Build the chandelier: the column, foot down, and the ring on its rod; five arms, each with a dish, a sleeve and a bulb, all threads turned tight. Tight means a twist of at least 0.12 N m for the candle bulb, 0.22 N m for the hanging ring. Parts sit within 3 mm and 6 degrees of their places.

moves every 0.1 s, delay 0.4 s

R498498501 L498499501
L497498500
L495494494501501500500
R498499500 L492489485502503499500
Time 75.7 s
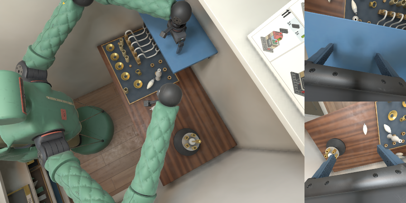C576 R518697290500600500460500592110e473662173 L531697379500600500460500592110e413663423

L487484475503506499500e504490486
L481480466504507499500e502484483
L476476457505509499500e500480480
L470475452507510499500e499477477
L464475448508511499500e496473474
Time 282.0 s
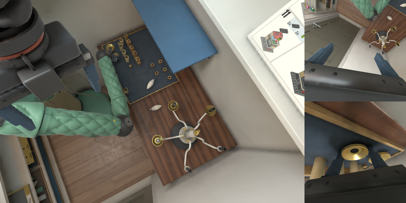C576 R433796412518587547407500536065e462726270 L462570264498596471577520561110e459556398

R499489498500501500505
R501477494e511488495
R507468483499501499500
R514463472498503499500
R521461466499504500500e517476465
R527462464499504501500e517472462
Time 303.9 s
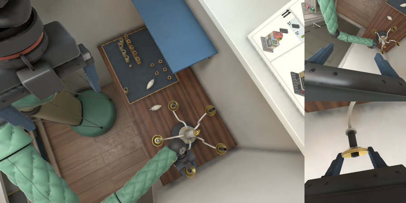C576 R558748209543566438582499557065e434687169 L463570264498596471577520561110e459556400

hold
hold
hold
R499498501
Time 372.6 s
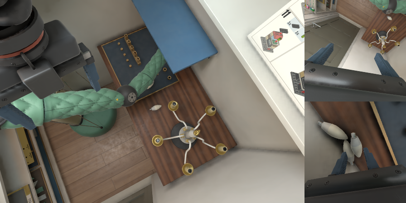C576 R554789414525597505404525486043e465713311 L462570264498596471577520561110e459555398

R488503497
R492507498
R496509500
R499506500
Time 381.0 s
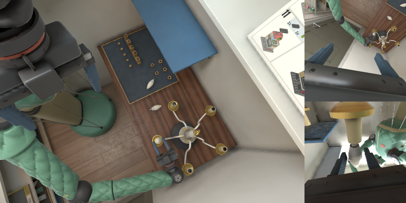C576 R512732252453479586412519457046e413726185 L463570264498596471577520561110e459556400

Re514481492
hold
hold
hold
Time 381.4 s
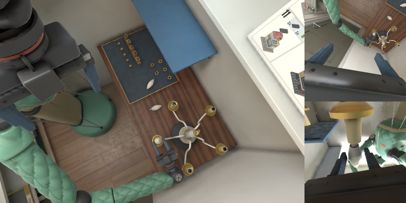C576 R512732252453479586412519457046e417715177 L462570264498596471577520561110e459556400

R498498501492501496500
R498499501483501491500
R499498501477500488500e508474486
R499499502474500486500
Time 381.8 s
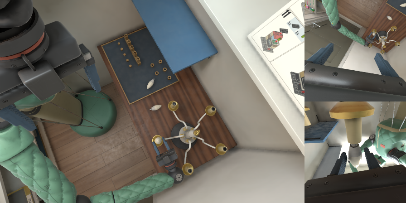C576 R512732252454479586412519457046e417712175 L463570264498596471577520561110e459556400

R499500502473501485500
R498500501474501486500
R498500501474500486500e506473488
R499501501474499486500
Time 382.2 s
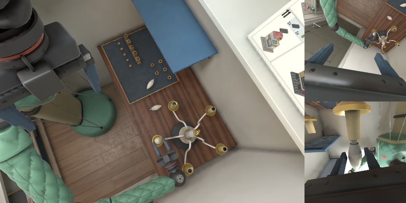C576 R512732253454521586415518451046e418700167 L462570264498596471577520561110e459556400

R499500500476493485500
R498500500479486485500
R499501500481477485500
R498501499482469484500
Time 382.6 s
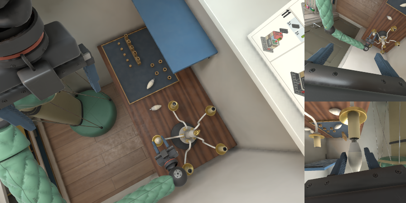C576 R512733253462561570419515443046e418688160 L462570264498596471577520561110e459556400

R498501499485465482500
R499500498487462480500e520495510
R500500498489459477500
R500500498493457475500
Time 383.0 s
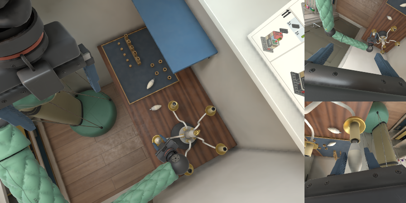C576 R511735252461586533452512413046e426685163 L463570264498596471577520561110e459556400

R501500499497456476500
R501499500500457479500
R501500501502464486500
R500500501502473493483
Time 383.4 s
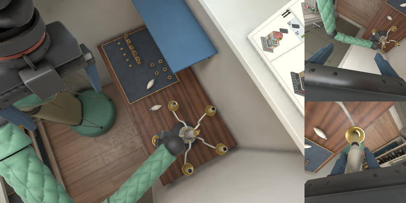C576 R512736251484599502516504401046e430681163 L462570264498596471577520561110e459556400

R500499501500486498500
hold
R499498502500500500500
hold
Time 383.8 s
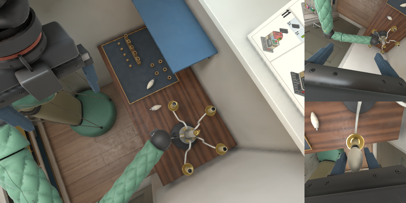C576 R513736251501600500559499419046e425677159 L462570264498596471577520561110e459556400

hold
hold
hold
hold
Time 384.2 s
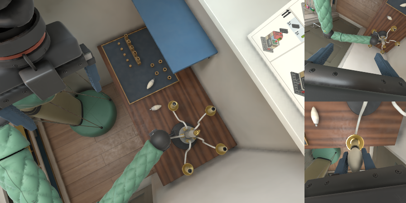C576 R513736251502600500561499421034e425677159 L463570264498596471577520561110e459556400

hold
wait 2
R498497501
hold
hold
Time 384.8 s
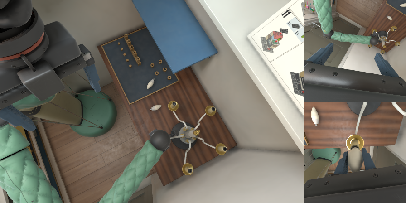C576 R513736251502600500561499421034e425677159 L463570264498596471577520561110e459556400

R497497501501523500500
R497498501501546500500
R498498501501554500500
R498498501501556500500
R498497501501555500500
R498498501501554501500
R498498501501555501500
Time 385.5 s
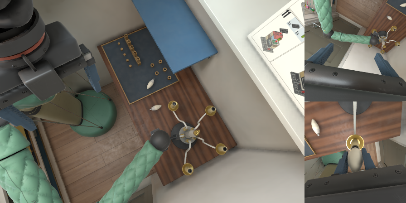C576 R513736251502600501511500401034e424679159 L463570264498596471577520561110e459556400

R498498501500556500500
R498498502500555500500
R498498501501554500500e500510505
R498498501501555500500
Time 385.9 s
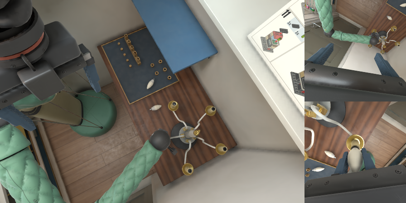C576 R513736251501600501442501419034e423683161 L463570264498596471577520561110e459556400

R498497501501554500500
R498498501501555500500
R498498501500555500500
R498498501500553500500
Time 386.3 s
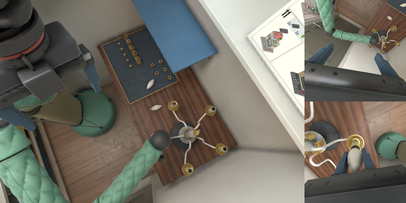C576 R513736251501600500400501499034e423687162 L463570264498596471577520561110e459556400

R498497501500554500500
R498498501500554500500
R498498501500554500500
R498498501500554499500
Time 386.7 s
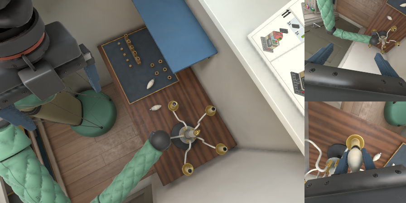C576 R513736251501600501425500566034e421693164 L463570264498596471577520561110e459556400

R498498501500557500500
R498498500501557500500
R498498501501557500500
R498498501500557500500
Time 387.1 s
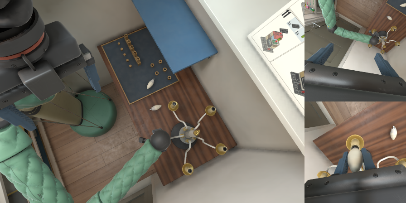C576 R513736251502600500509499600034e419701168 L463570264498596471577520561110e459556400

R498498501500556500500
R498498501500556500500
R498498501500557500500
R498498501501554500500e498526524
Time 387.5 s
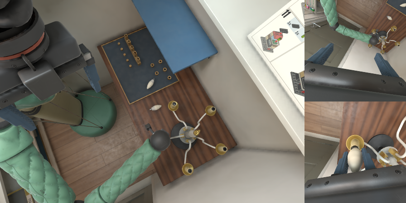C576 R513736251502600501583498556034e416711174 L463570264498596471577520561110e459556400

R498498501501540500500e502507508
R498498501500524500512e506490493
R498498500500511500500
hold
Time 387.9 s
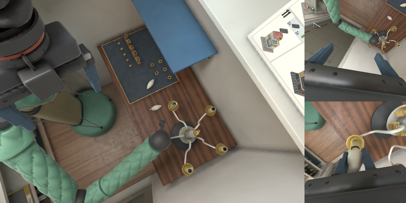C576 R513736251502600501599499485034e414723183 L463570264498596471577520561110e459556400

R498497501500500500500
hold
hold
hold
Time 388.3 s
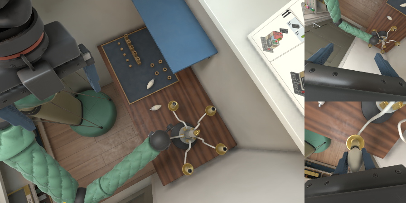C576 R512737251502600501589499454046e414721181 L462570264498596471577520561110e459556400

hold
hold
R499498501499477500500
R499498501499454500500e509474483
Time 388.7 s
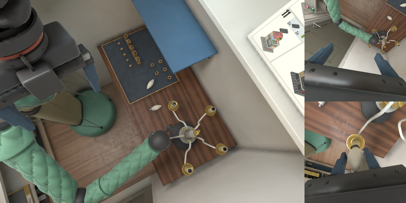C576 R512736251502600501589499454046e414721181 L462570264498596471577520561110e459556400

R499498501499448500500
R498498501499446500500
R499498501500447500500
R499498501500446500500
